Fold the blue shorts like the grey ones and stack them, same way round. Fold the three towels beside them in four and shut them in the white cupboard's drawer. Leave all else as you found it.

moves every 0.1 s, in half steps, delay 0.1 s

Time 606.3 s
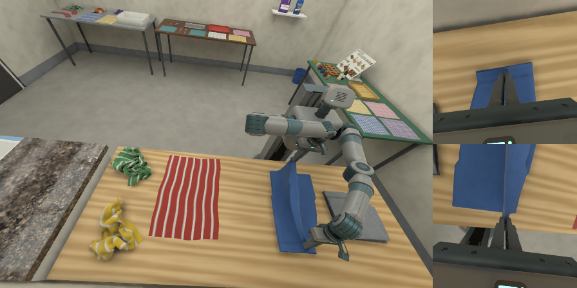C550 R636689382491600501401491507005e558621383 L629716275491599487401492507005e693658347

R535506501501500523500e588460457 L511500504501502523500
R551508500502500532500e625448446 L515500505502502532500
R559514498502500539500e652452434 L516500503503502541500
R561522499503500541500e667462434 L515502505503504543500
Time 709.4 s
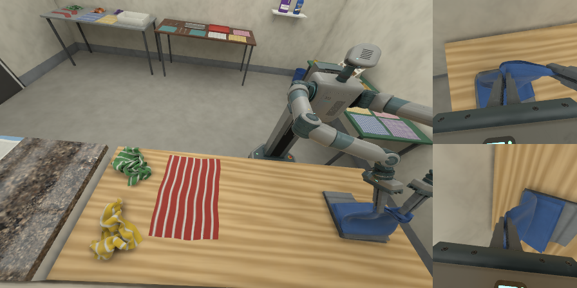C550 R706674304522578441506559580006e617619386 L737674302480587456402485515007e815604388

R493494424491500501500 L493496426e454518474
R493494426491500501500 L495496425491500501500e454520474
R493496426491500501500 L493496426492500499500
R494500429492500499500 L494500427492500499500
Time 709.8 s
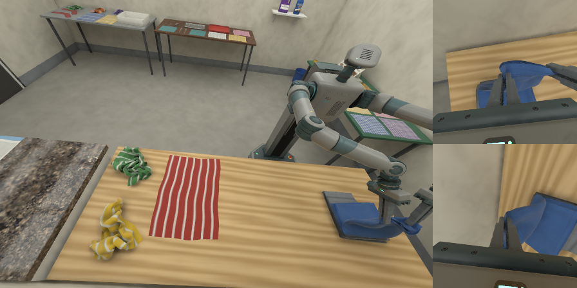C550 R706674292522576438505562578006e621621385 L736674290479586453402485515007e809606385

R494506429492500499500 L492504428
R494514429 L494514429494500500500
R493520430494500500500 L493522430494500500500
R493526437494502500500 L495526437494500500500
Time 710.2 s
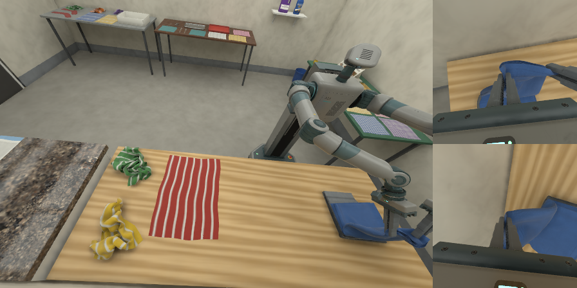C550 R705675280522574436505565576006e627624383 L735675278479584450402485516007e801611381

R495528444 L497528444494500500500
R495524456 L495524458
R495518469496500501500 L497518470
R497510482 L497510484
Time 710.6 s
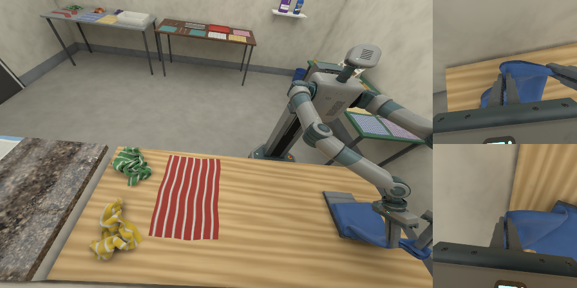C550 R704680271521573435505566575006e634629381 L735680269479583448402485517007e794617377

R498502493 L498502493
hold
hold
hold
hold
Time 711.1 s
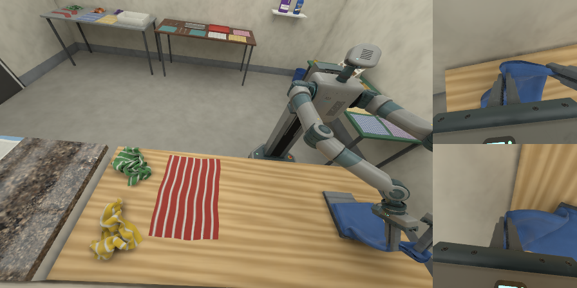C550 R704681269521572434505567574006e636630381 L735681267479583448402486517007e792619376

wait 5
R499492515 L499492515497500501500
R500486527497502501500 L501488528496500501500e523484507
R502480547 L504480546494500500500
R503476562497502503500 L505476561494500500500
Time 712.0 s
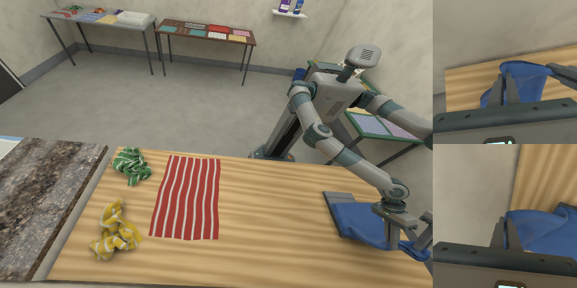C550 R704680271521572433505567574006e635629381 L734680269479582447402486517007e794618377

R504476571497504503500 L504476571491500501500
R503480575497504503500 L505480575491500501500
R506484573497504503500 L505486575491500501500
R503488575497504503500e472480508 L504488577493500502500e554474528
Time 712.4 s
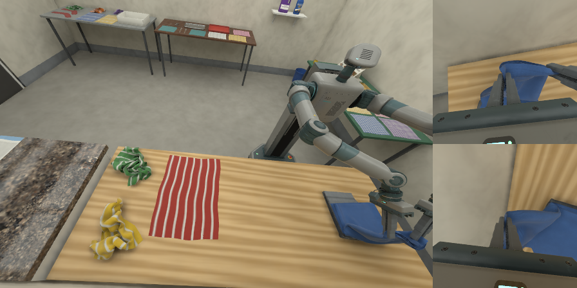C550 R705677281518571432506569572006e628626383 L736677279479579443402486517007e804612381

R503496575497502503500e472484508 L502494577493500502500e548478526
R502500577495502503500 L502498578e544482525
R504504577496500501500 L502504578496502501500e541490522
R502508578496500501500 L502508578496502501500
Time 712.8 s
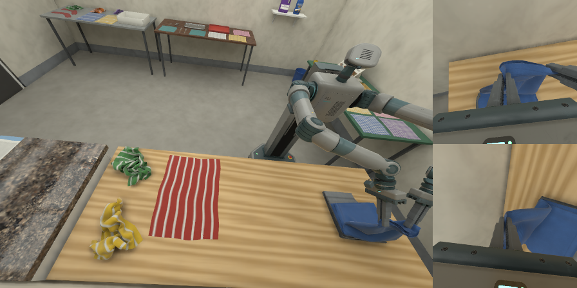C550 R706676293516569430505570571006e623623384 L736676290478577439403486518007e813608386

R502512578496500501500 L504514579496500501500
R502516578496500501500 L502516578496500501500
R502518577494500500500 L502518577496500501500
R503518575 L501518574496500501500e530508516
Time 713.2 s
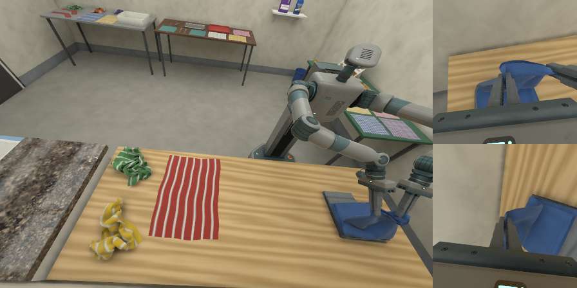C550 R706679305516568428505572569006e618623386 L737679302478575437403486518007e820607390

R502520572494500500500 L502520572496500501500
R502522570 L502522570494500498500
R503526568496500501500 L500526570
R504530566495502503500e501518498 L503530568496500501500
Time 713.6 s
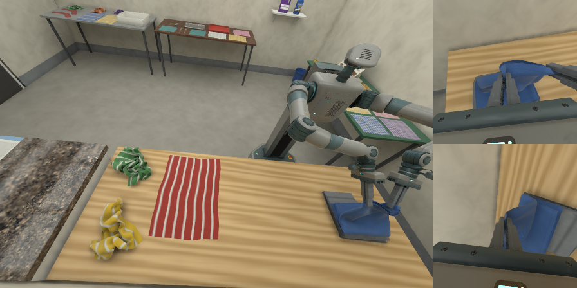C550 R707682316516565426505574567006e615625386 L737682313478573435403487518007e826609393

R502536566495502503500e501522498 L501536568496500501500
R502540564493502502500e508526496 L502540566496500501500
R502544564493502502500 L500544563494500500500
R501548561 L499548561
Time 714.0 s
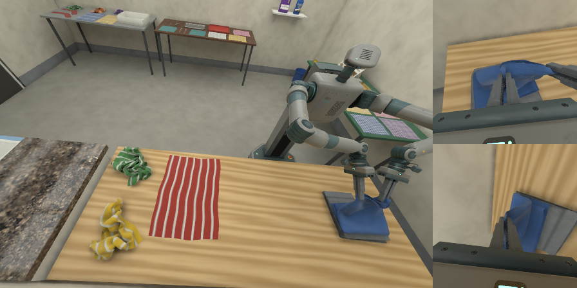C550 R707688326514563424505576564006e614629386 L738688323478571433403487519007e830614394

R502552559495502503500 L500552559494500500500
R501552555495502503500 L501552555e509546499
R502554551495502503500 L500554551494500500500e506546496
R499554548493502502500 L501554549494500500500
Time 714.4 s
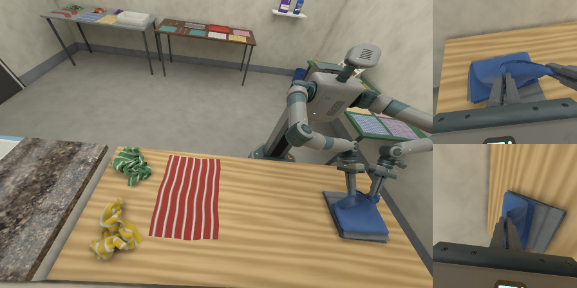C550 R708696335513561422504578562006e616635386 L738697332478569431403488519007e832621394

R500558544 L500558546494502500500
R499560542494500500500 L498560544494502500500
R499558535494500500500 L498558537494500500500
R498554531494500500500 L498552531494500500500e497554497
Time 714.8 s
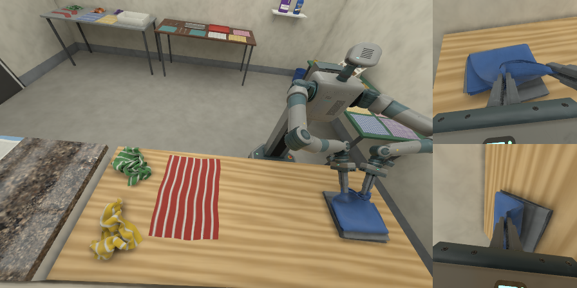C550 R708706341512559420504580560006e618643385 L739706339477567429403488520007e833629394

R498542525494500500500 L498542525e495540496
R498532518496500501500 L498532518496500501500e497528497
R498518512e506514500 L498518512e496518499
L498508508
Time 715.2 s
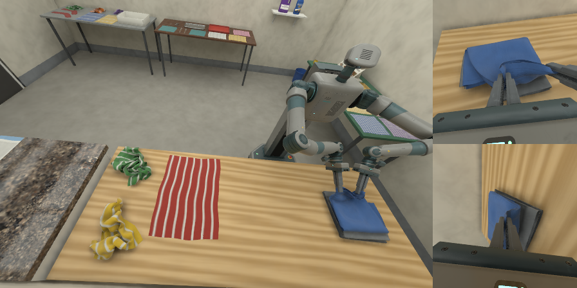C550 R708713345512557419504582558006e620650386 L739713342477564427403488520007e832637393

hold
hold
hold
hold
hold
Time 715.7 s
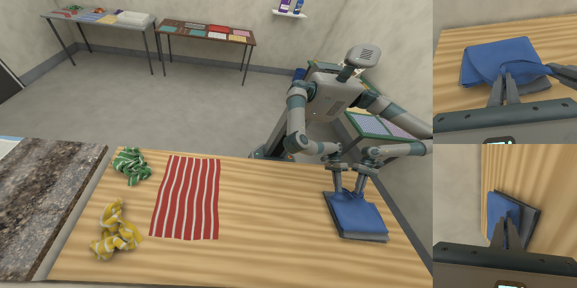C550 R708714345512557418504582557006e620651386 L738714343477564427403488520007e832638393

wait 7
R499496502 L499496502
R499484497 L498484499
R500468494500500500500 L497468495503500499500
R498446487503500499500 L498444487504500499500
R498430480504500499500 L498426480506500500500e505434504
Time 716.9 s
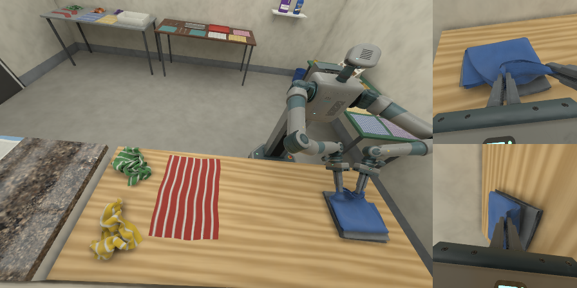C550 R708711344512557419504582558006e620650385 L738711342477565427403488520007e832637393

R499418472504500499500 L499418472506500500500e503426505
R498416468504500499500 L498416468506500500500e496424505
R499420464504500499500 L499420464507500498500e496430505
R498422461504500499500 L498420461e494432506
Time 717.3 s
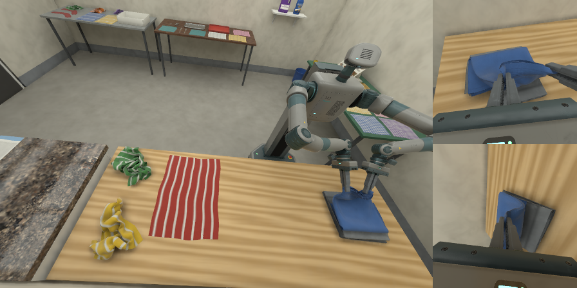C550 R708699340512559420504580560006e618641385 L738700338477567430403488520007e833626394

R497424457507498498500 L497422457507500498500
R497426451507498498500 L497426453506500500500
R495426444507498498500 L495428446508500501500
R495430439507498498500e489446507 L495430439508500501500
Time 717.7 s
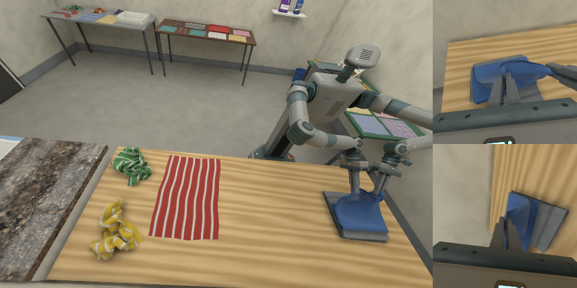C550 R708688332513562423504577563006e616631386 L738688330478570432403488519007e832616395

R494432435508498496500 L494432433508500501500
R495436431508498496500 L496436429507500498500
R494444427508498496500 L494444427507500498500e466458489
R495450425505498497500 L493452426507500498500e461464485
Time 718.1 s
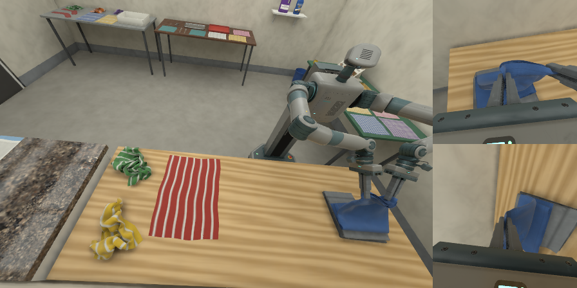C550 R707678322514566426505574567006e614623387 L738678319478573436403487519007e829608395

R495462425505498497500 L495460425506500500500
R496470423505498497500 L494468422506500500500
R494476420 L494474420
R496478417 L494478416
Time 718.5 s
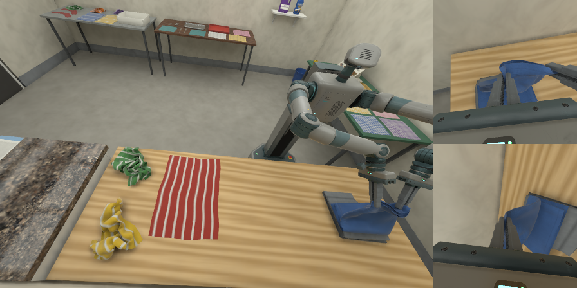C550 R706672309516568428505572569006e616620387 L737672307478576439403487518007e823603393

R494482414503500499500 L494484414502500501500e451510469
R492484413 L495486412e445510467
R493486412 L495486412502500501500
R493486412500500500500 L495486412
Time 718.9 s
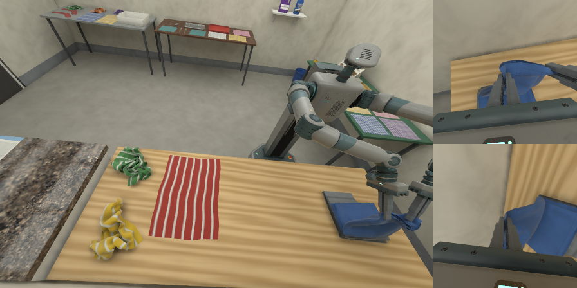C550 R706670295516569430505570571006e620619385 L736670293478577440403486518007e816604389

R493490412500500500500 L493488412
R493492412 L493494412
R492498407497502501500 L492498407
R492504403495504503500 L492506403494500500500e418544461
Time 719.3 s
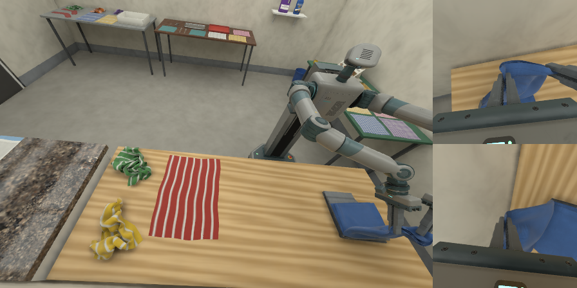C550 R705669281516570430505570571006e627621383 L735669278478578441403486518007e807607384

R491514398491504503500 L491512398490500499500
R492522396488504505500 L492520396487500500500
R492528403488504505500 L492530403487498500500
R492536413488506505500 L493536412487498500500
